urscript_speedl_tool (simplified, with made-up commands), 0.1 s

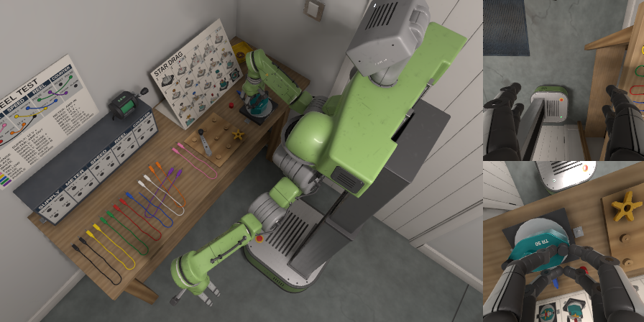R 99 1224 945, -1 100 0, -82 -1 -58, 16, tips 18 -16 147, 18 16 146, -18 6 143, -18 -8 144. L -94 1157 166, 0 100 1, -79 -1 62, 126, tips 18 74 147, 18 -74 147, -18 -74 147, -18 74 147. Base. Camera 1309, 4 88 47, 100 -4 0

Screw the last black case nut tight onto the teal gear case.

right: speedl(in_tool([0.006, 0.032, 0.009, 0.01, -0.01, -1.86]), a=5)
right: rq_move(217)
right: set_thumb([0.000, 0.000, 0.000])
right: set_index([0.000, 0.024, 0.001])
right: set_middle([0.000, 0.000, 0.000])
right: set_ring([0.000, 0.000, 0.000])
left: speedl(in_tool([0.000, 0.000, 0.000, 0.00, 0.00, 0.00]), a=5)
left: rq_move(0)
left: set_thumb([0.000, 0.000, 0.000])
left: set_index([0.000, 0.000, 0.000])
left: set_middle([0.000, 0.000, 0.000])
left: set_ring([0.000, 0.000, 0.000])
set_base([0.000, 0.000, 0.00])
